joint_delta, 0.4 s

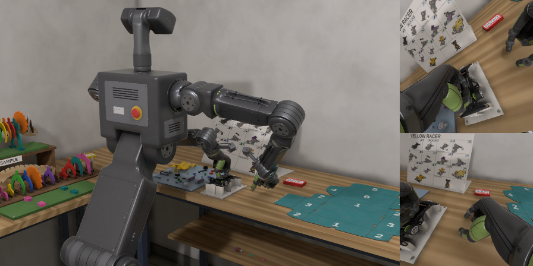R joints 10 86 -66 118 -64 -19 172, 344 -294 42, 20 56 -80, 98 -14 14, 17, tips 15 24 124, 15 69 125, 6 44 75, -10 40 66, -22 39 60. L joints 45 -8 -91 96 9 -106 95, 325 -147 47, 0 1 -100, -100 -4 0, 0, tips 17 -37 106, 19 -52 108, 6 -44 67, -10 -41 60, -21 -40 55. Torso joints 457. Base. Camera -1182 -1092 664, 80 56 -23, 57 -82 0

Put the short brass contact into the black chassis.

Rt500500500i500500501m500500500r500499499l501500500 L493498498487494504508500t500498499i500502499m500500500r500500500l500500500 B500500500
